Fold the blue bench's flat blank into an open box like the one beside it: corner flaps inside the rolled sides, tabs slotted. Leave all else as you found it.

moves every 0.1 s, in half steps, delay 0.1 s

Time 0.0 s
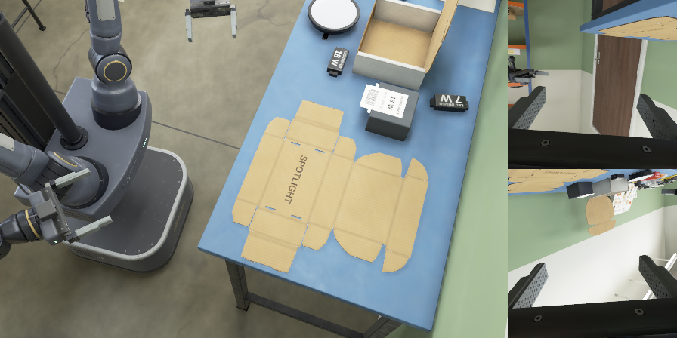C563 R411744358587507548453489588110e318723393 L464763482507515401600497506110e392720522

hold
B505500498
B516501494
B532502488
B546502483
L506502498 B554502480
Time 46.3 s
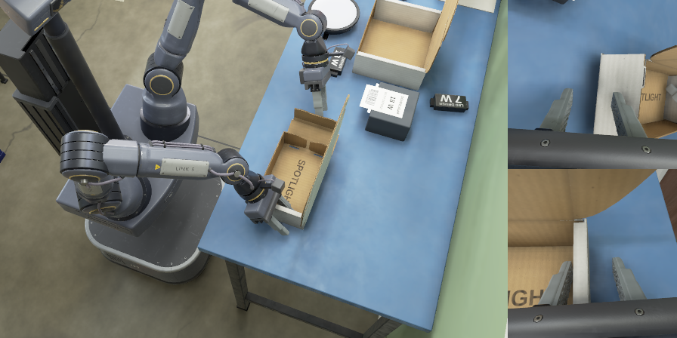C563 R514795359558575469465488407047e409719367 L537784434514575436471441425046e460727506

L492488443489490491500
L491492439494488487500
L491498439500486484500
L495506446504486483500
R503520497 L497508457514490480500
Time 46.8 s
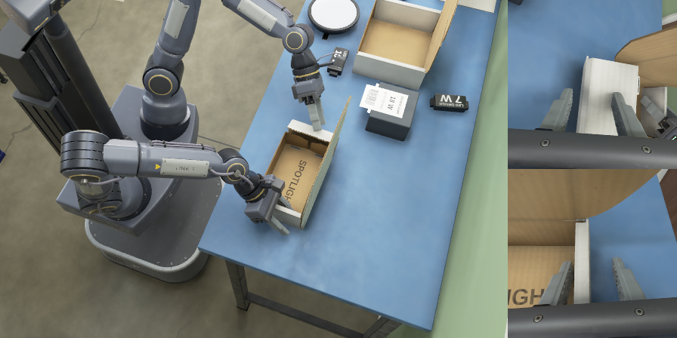C563 R514795359558575468465488407047e409719367 L535781420527567431472437428046e457725504

L500508470525492477500
L501512477528492478500
L503520482527494479500
L499526487531498483500
L499528490535500488500
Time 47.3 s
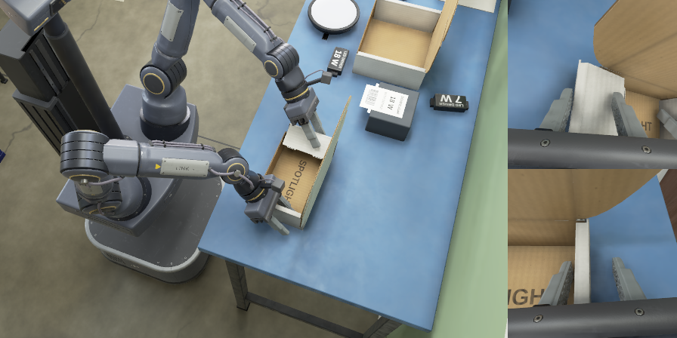C563 R514795359558575468465488407047e409719368 L535784411546572448467460415047e455721495

L499540493537502494500
L499550499537502499500
L504554510538502501497
L506558519540500500500
L512542529539498495500
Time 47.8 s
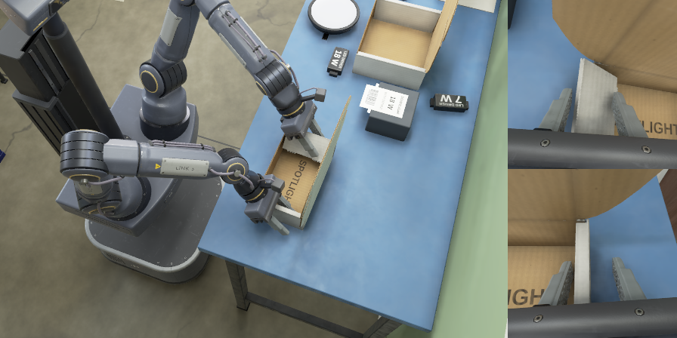C563 R514795359559575468465488407047e410719368 L534788409550580466464483408047e458721487

L511506528530500489500
L510498526525500489500
L508492525519500488500
L506492522513500491500
L509492522508498491500
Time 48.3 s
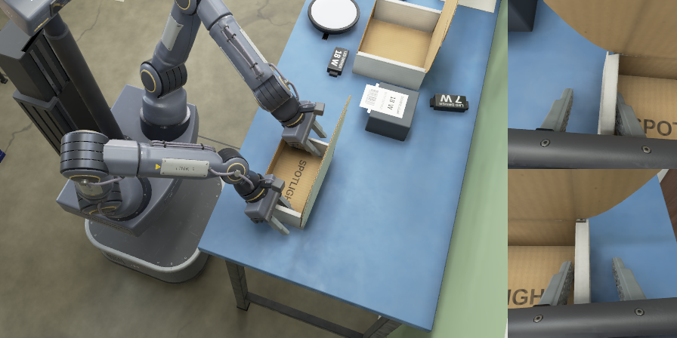C563 R514795359559575469466488407047e409719368 L536793415556582487463510407046e458721482

L509498519498500483500
L505504512494502476500
L502512509494500481500
L502520506
L502530506
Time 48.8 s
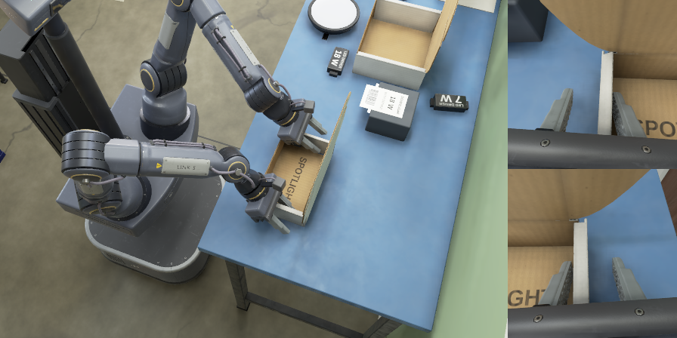C563 R515795360558575468465488407047e410719368 L537793417566573485464514408045e455720483

L501534504
hold
L502530506
L502528506
L502526506502500493500
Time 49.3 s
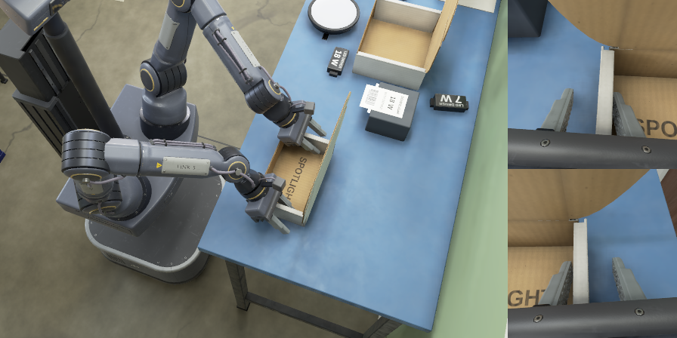C563 R515795360558575468465487407047e410719368 L537795417565574485464513408044e455720483

R499518493 L504522504
R502508496496500493500 L503510497501500492500
R504492502498500491500 L501494492496500493500
R505474506502500490500 L499476487491500492500
R504454510506500489500 L497454487488500495500
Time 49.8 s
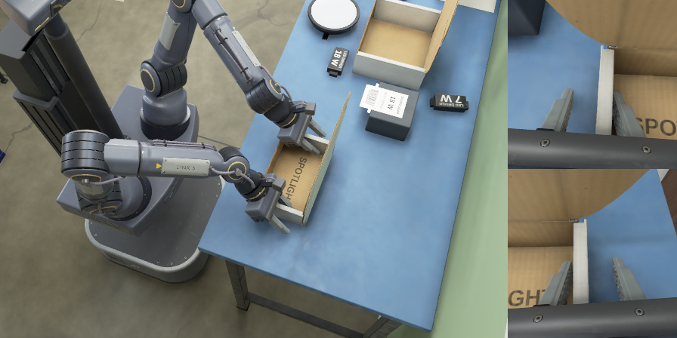C563 R515794360558575469465488407047e409719368 L536794416564575485464512408044e455720483

R494430508507500496500 L490430495491500502500
R481418509508500503500 L481418506497498508500
R470418508508500509500 L472418514499500511500
R460420512509500510500 L463422519501500513500
R450428512509500510500 L454428527501500513500
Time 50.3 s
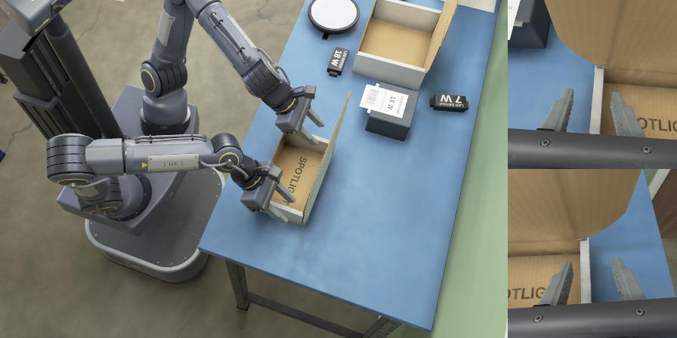C563 R512778362558577473464495407047e402718365 L533778416561577481464506407044e451719489

R442436513508500509500 L446434529501500513500
R435444514506500510500 L441442533501500513500
R428446515508502512500 L437446534501500513500
R424454517508502512500 L435456539501500513500
R428462515508500509500 L437462537502498511500
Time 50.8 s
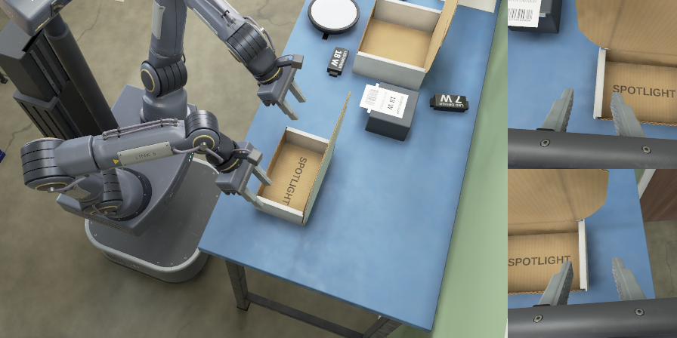C563 R495760366550584480464499407047e388718362 L518760425551584481463501407044e441718499

R451476511505500506500 L457476524502498509500
L483492507
hold
hold
R497500500
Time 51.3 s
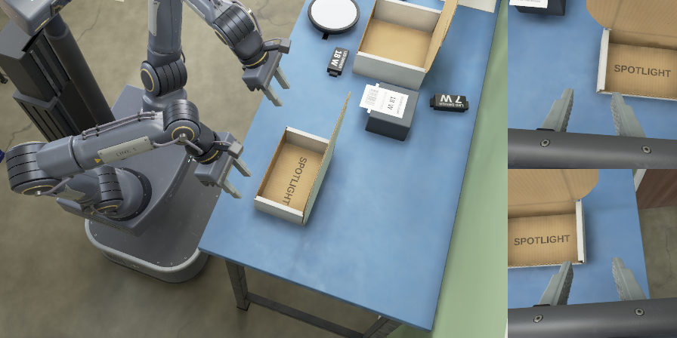C563 R487756367547587482464500407047e384718361 L511756429547587483464501407044e439718502

L499498501
hold
hold
hold
hold
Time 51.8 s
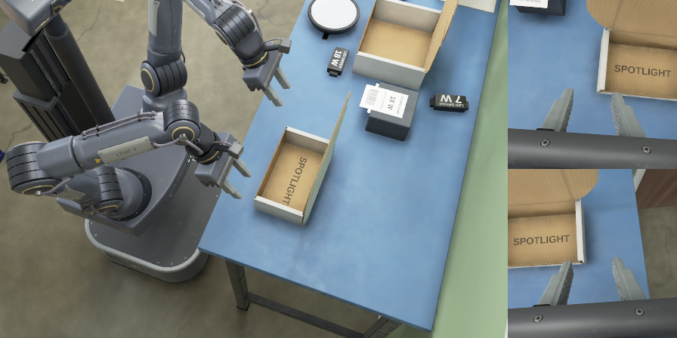C563 R487756367547587482464500407047e384718361 L511756429547587483464501407044e439718502

hold
hold
hold
hold
hold
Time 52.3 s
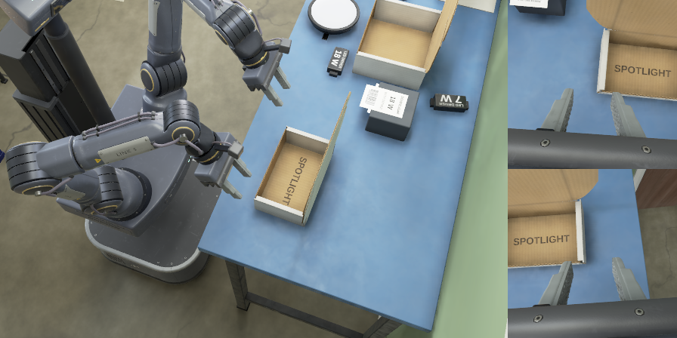C563 R487756367547587482464500407047e384718361 L511756429547587483464501407044e439718502

done
